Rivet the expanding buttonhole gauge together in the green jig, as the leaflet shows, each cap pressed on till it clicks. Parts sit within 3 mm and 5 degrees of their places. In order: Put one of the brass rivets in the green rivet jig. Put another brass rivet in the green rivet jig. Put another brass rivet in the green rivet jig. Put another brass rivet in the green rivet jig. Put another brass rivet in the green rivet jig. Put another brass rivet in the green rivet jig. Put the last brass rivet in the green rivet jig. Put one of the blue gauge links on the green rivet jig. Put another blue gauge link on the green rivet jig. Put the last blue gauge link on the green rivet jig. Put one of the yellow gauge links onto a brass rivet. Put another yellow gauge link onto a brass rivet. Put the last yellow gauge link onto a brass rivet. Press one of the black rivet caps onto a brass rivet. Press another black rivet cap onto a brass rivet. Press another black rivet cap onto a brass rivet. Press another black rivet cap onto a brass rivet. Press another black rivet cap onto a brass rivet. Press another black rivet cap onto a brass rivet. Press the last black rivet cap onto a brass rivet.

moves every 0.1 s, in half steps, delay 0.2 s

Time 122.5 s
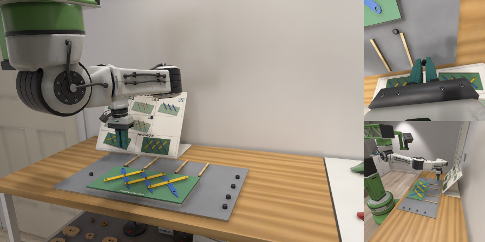C514 R436601534500600501407500537013e487527473

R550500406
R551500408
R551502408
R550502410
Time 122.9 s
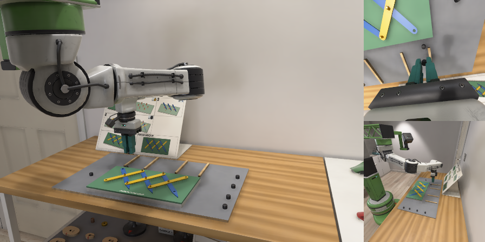C514 R447600515500600501407500537014e503527459

R545506417
R538508429
R528512447
R518514464
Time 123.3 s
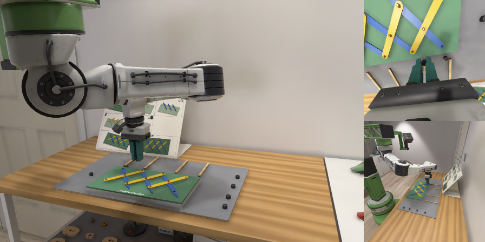C514 R457601497500600501407500537013e515525443

R508512481
R503508492
R501504498
hold
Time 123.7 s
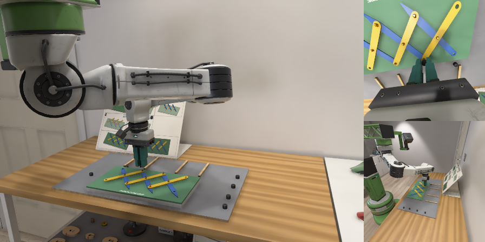C514 R460604491500600500407500537013e519526436

hold
hold
R500506500
R500512500
R500512500
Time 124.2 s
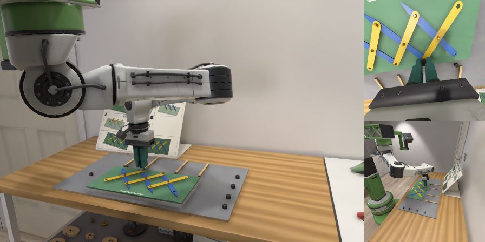C514 R460604491500600500407500537013e519526436

R500508500
R500506500
R500504500
R500502500
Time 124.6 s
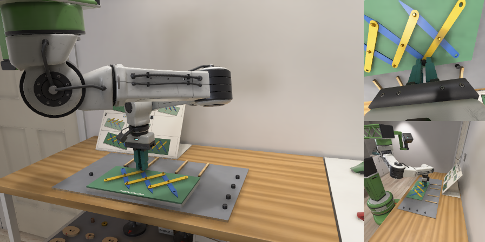C514 R461607491500600500407500537013e519527436

hold
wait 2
R500504500
R500510500
R500512500
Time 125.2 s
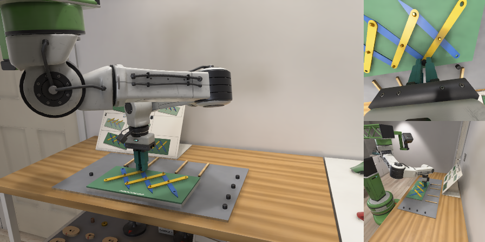C514 R461607491500600500407500537013e519528436

R500514500
R500516500
hold
R501506498
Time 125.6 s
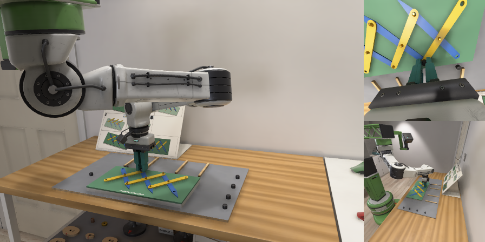C514 R460608491500600500407500537013e519528436

R501500498
hold
hold
R500500500500500500512
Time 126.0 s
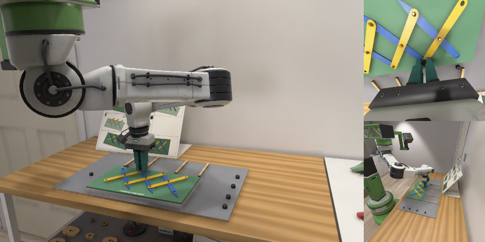C514 R460608491500600500407500537013e519528436

hold
hold
hold
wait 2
R498496499
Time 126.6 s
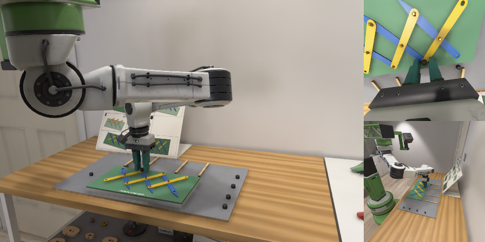C514 R461608491500600500407500537025e519528436

R497484500
R495470507500502500500
R490468515500514500500e492494514
R481476523498530499500
R477486528500548500500
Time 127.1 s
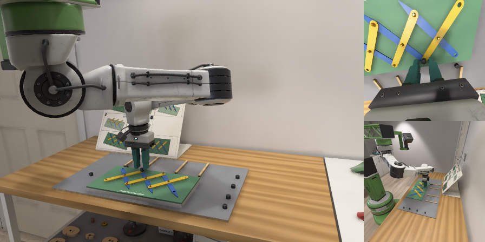C514 R460606491500600500407500538025e519526436

R476490530500560500500
R477494528500566500500
R476496530500566500500
R476498530500566500500
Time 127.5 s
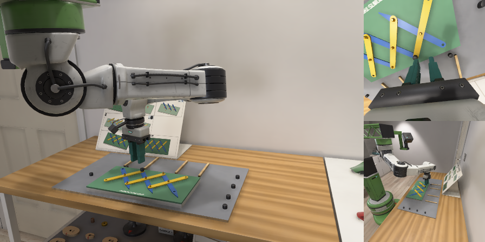C514 R456601497500600500423500564025e516527442

R476500530500566500500
R475502531500566500500
R478504531500566500500
R478506531501566498500
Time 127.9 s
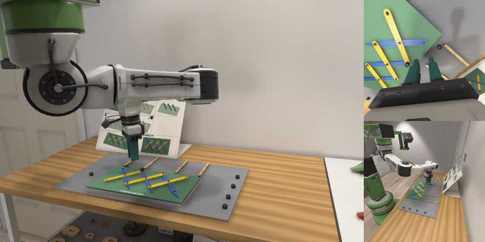C514 R451601503500600499461501592025e511529448

R477510528501566498500e478524524
R481514523502560501500e483522517
R486518517502552501500e486520512
R493520510500536500500
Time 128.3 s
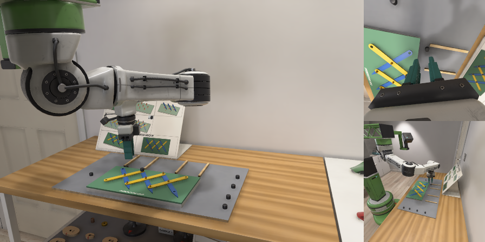C514 R446602509500600500508500600025e506532454

R495520504500524500500
R500516500
R500510500
hold
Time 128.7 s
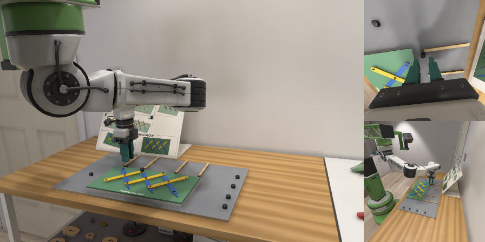C514 R444606512500600500536501593025e504535456

hold
hold
R501510498
R501522498
R501528498
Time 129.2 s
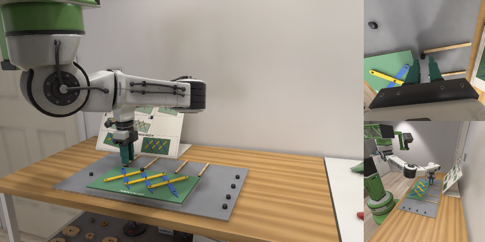C514 R444608512500600500537500593025e504536456

R500524500
R500516500
R500508500
hold
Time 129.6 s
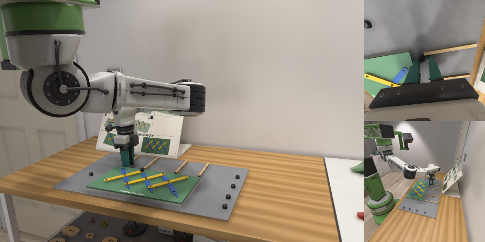C514 R444613511500600500537500593025e503539456

hold
hold
R500500500500500500475
hold
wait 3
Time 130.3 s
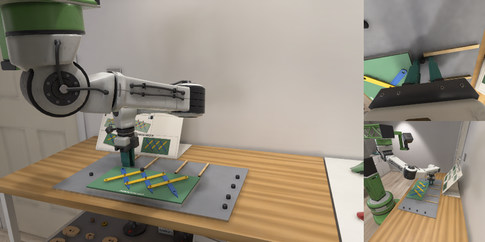C514 R444614512500600500537500593025e503539456

hold
hold
hold
R500490500
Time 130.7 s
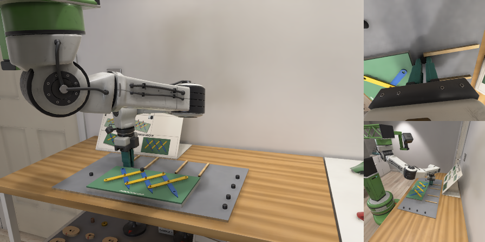C514 R444614512500600500537500593013e503539456

R500474500
R500456493500496500500
R501440481500486500500
R505444455500472500500
R509462418500460500500
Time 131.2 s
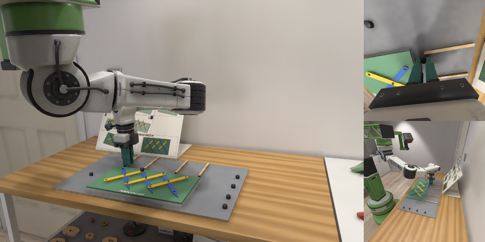C514 R444609511500600500536500593013e504537456

R512484398500456500500e547488438
R511498399498458499500e540498440
R509508418497466500500
R506514443497478500500
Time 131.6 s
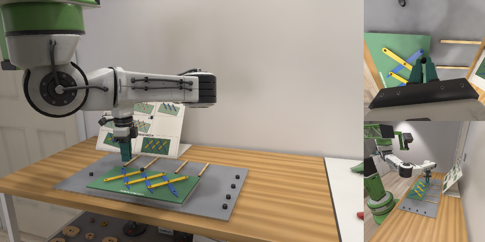C514 R446601497500600501512499599013e512531447

R504516466498488499500
R502514484
R500508493
hold
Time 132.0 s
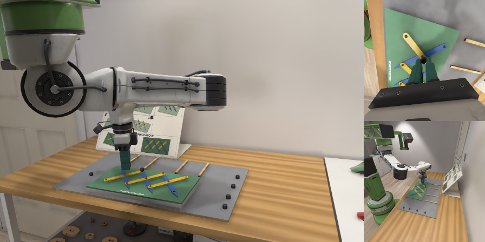C514 R448603485500600500495500600013e516531440

hold
hold
R500504500
R500510500
R500512500
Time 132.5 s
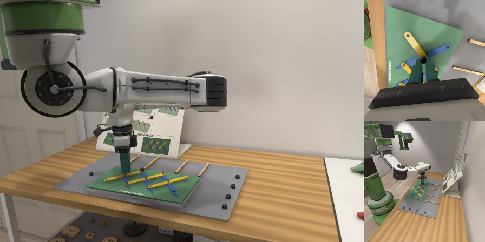C514 R448604483500600500494500600013e516532439

R499510502
R499506502
R500504500
hold
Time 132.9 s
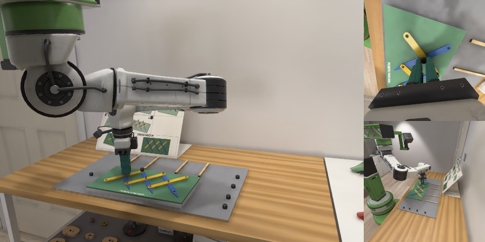C514 R448606483500600500494500600013e516533440

hold
hold
R500506500
R500510500
R500512500
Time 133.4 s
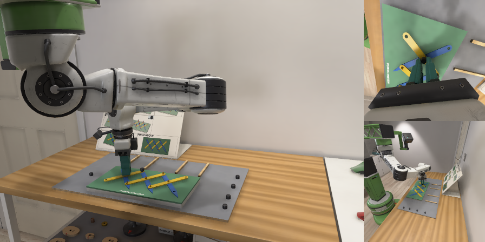C514 R448607483500600500494500600013e516533439

R500512500
R501514498500500500500
hold
R500506500
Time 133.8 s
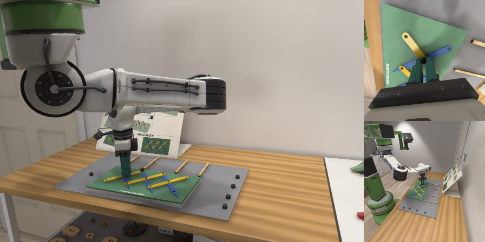C514 R448608483500600500494500600013e516534439

R500500500
R500498500500500500500
hold
hold
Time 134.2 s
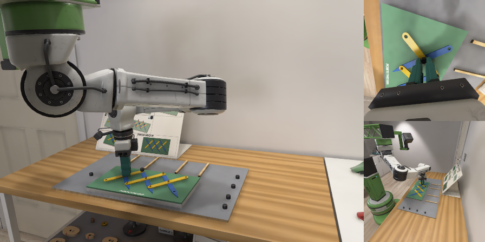C514 R448608483500600500493500600013e516534439

R498498499500500500512
hold
hold
hold
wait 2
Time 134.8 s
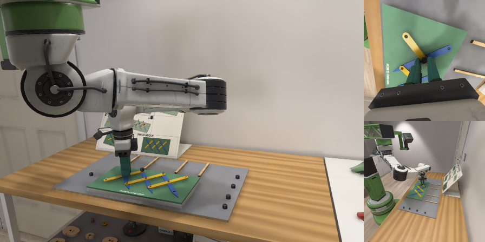C514 R448608483500600500493500600024e516534439

R500492500
R499480502
R487472505500494500500
R469472512500484500500
R453476521500470500500
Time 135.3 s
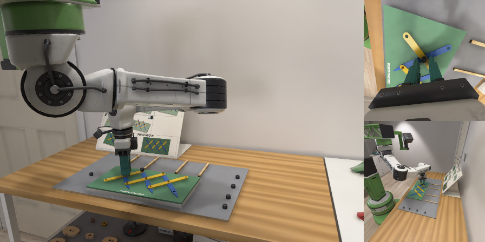C514 R448606483500600500493500600025e516533439

R444484524500456500500
R439490527500446500500
R437496526500444500500
R437498526500442500500e451502558
